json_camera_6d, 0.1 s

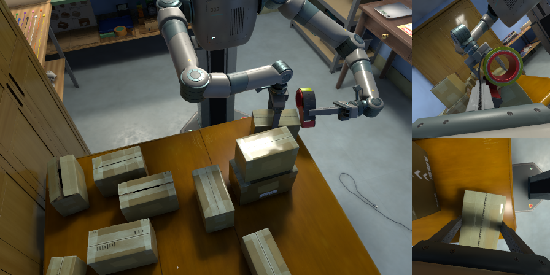R 293 -81 1324, 4 64 77, -1 -77 64, 104. L 438 -105 1244, -100 9 0, -3 -32 95, 3. Base. Camera 1085, -4 -64 -77
{"right": {"position": [0.293, -0.081, 1.324], "rotation": [-0.999, 0.030, 0.024, -0.008, -0.769, 0.640], "gripper": 0.104}, "left": {"position": [0.438, -0.105, 1.244], "rotation": [-0.084, -0.944, -0.318, -0.030, -0.316, 0.948], "gripper": 0.003}, "base": [0.000, 0.000, 0.000]}

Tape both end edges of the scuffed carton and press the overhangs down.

{"right": {"position": [0.294, -0.082, 1.324], "rotation": [-0.999, 0.036, 0.027, -0.010, -0.770, 0.638], "gripper": 0.101}, "left": {"position": [0.436, -0.084, 1.224], "rotation": [-0.079, -0.944, -0.321, -0.040, -0.318, 0.947], "gripper": 0.000}, "base": [0.000, 0.000, 0.000]}
